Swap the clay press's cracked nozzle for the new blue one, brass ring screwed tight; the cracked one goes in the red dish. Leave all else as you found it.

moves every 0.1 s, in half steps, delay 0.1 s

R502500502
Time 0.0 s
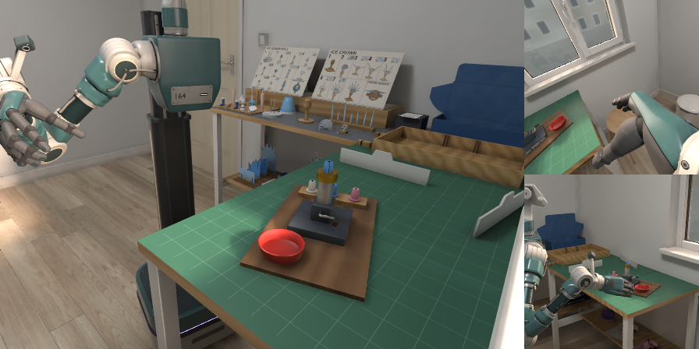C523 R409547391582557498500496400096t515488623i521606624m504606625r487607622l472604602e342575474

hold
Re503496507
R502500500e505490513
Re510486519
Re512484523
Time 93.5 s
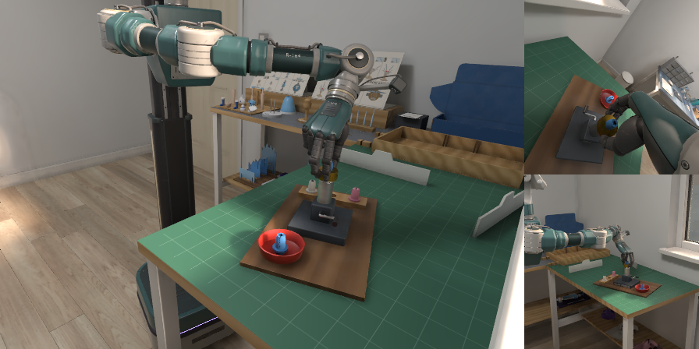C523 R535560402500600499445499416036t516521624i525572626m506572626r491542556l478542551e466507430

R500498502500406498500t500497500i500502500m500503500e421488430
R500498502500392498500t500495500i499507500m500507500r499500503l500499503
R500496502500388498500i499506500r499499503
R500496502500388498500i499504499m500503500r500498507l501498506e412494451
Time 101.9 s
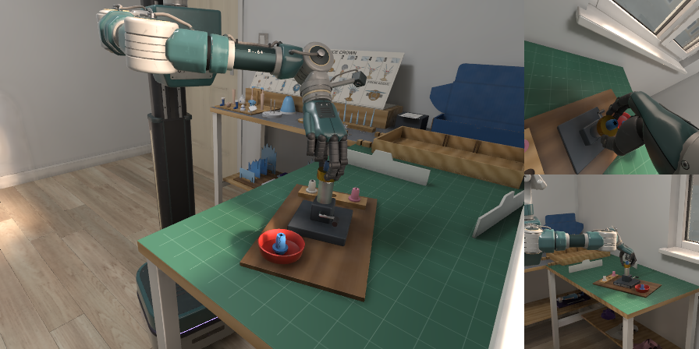C523 R535560401501600500508500400034t514522624i524571625m506571624r490542556l478541551e447504414

R499500504501598504500
R499500504501580504500
R499500504502552502500
hold
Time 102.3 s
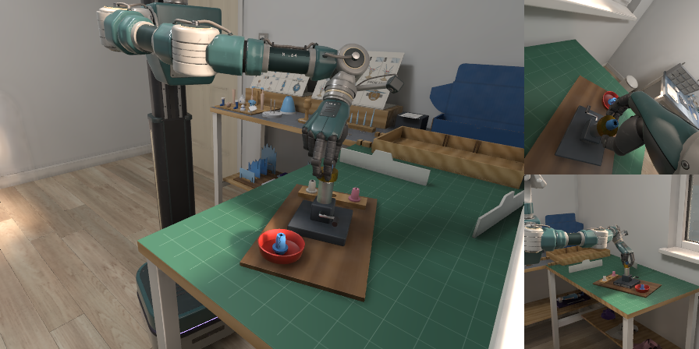C523 R536560401501600499445500416034t514522624i524571625m506571625r490542556l478541551e465506429

R497500503
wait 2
Rt503512498i499494499m500495499r500501500
R497500503502496502500t501502500i500499500m500499500r500501500
R497500503502472502500t500499500i500501500m500501500r500499500
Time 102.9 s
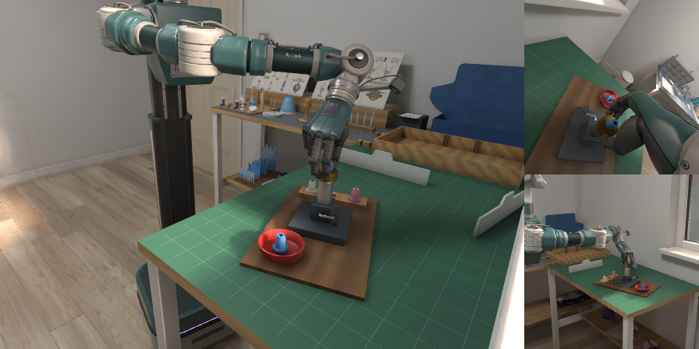C523 R536560401501600499442500419034t514522624i524571625m506571625r490542556l478542551e467506432

R499500504502442500500t500499500i500502500m500502500r500499500
R498498502502414498500t500498500i500502500m500502500
R498498502500398498500t500498500i500502500m500502500e415492429
R497498503500390498500t500493500i500505500m500505500r500499502l500499501
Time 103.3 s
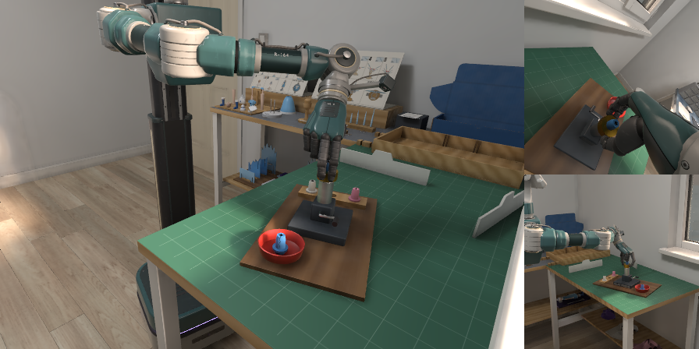C523 R536560401500600500478500403038t514520625i524573625m506574625r490541556l478541551e457506422

R497498503500388498500t501495500r500499504l500499503e406492443
R498498502498388498500l501497504
R500498502498392498500r500500506l501499505e425498466
R500500502500402498500r500500505e439496477
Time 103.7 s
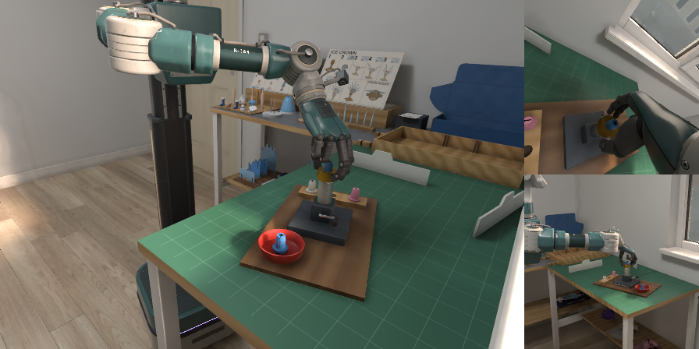C523 R536560402500600499557500418049t514515625i524578625m506579625r490540560l478540554e438505410

R500498500501412496500r500500504l500500503e458496485
R502498500501418496500
R502498500500422498500r500500502l500500502
R502500500500426498500
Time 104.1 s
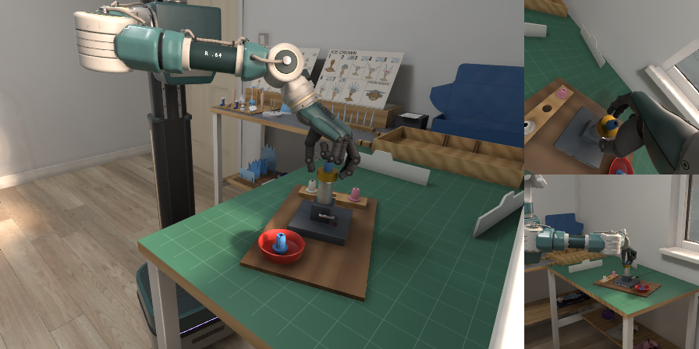C523 R535561402500600499596500473049t515514625i524578625m506579625r490540565l479539558e429504406

R502500500500426498500
R500500502500422498500
R500500502498418498500t500501500i500499500
R502502502498420498500t500507500i500494500m501494500
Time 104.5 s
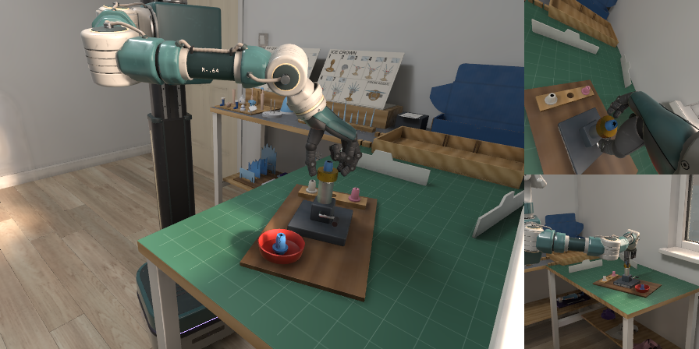C523 R535561402500600500596500529049t515514625i524578625m506579625r490540566l479539559e433510408

R501502504498426500500t500512500i500488500m501489500
R501500506498448500500t500512500m500489500
R499498504498476500500t501505499i499498500m500499500r500500499
R498500502498512500500t501513497i499498499m500499499r500500497l500500498e488496489
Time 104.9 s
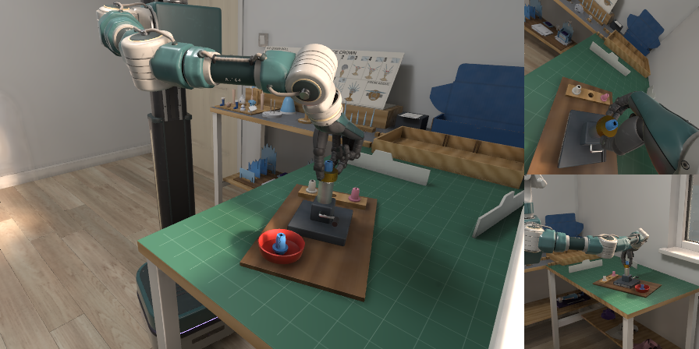C523 R536561402500600500569500573036t515520625i524570626m507571625r490540566l479539559e447511416

R498498502500546502500t501521494i499494497m500496497l501500497
R497496503502568502500i499492498m499494497r500500497
R501496504500578500500t502520495i499488498m499490497r500500497l501501498
R501494504500582500500r500500497l501500498
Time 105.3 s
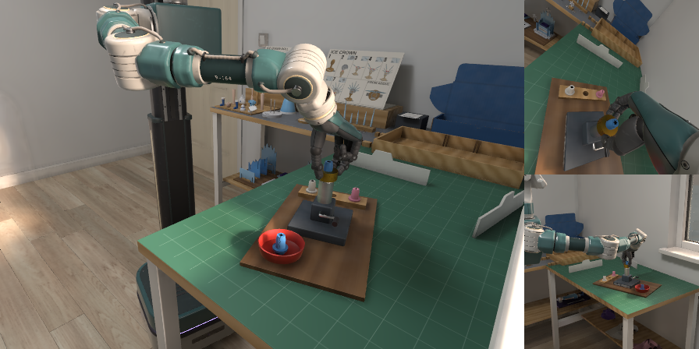C523 R535561401499600500586501551034t514523624i524572625m506572625r490540563l479539557e438511410

R501494504500580500500r500500497l500500498
R501496504502576500500t504519495i498488497r500500497l500500498
R501496504502574500500
R501496504502576500500t504520495i498489497r500501497l500501498
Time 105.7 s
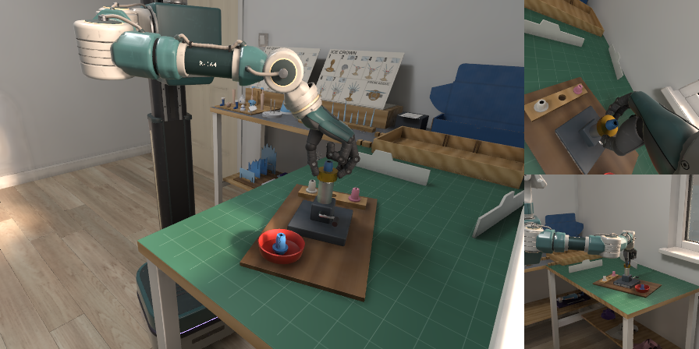C523 R535561402500600500600500495033t513523624i525571626m506571625r490540560l479540554e429506406

R501496504502580502500
R501496504502584502500
R501498504499596504500t504520495r499501499l500501499
R501498504501608504500
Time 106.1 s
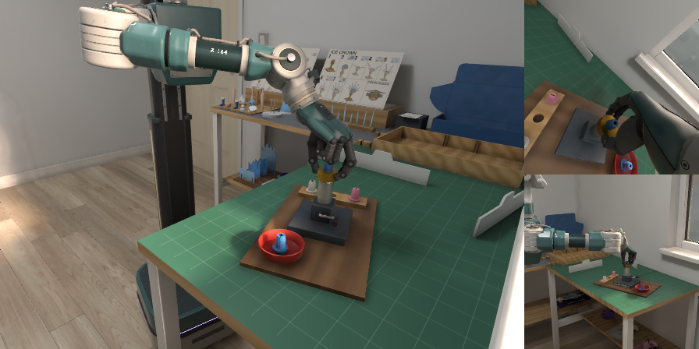C523 R535561401500600501580500440033t513522624i524571625m506571625r491541557l479541552e432502407

R501498504501612504500
R501498504501612504500t505521495r500501499e595506555
R499498504501614504500
R499498504501610504500
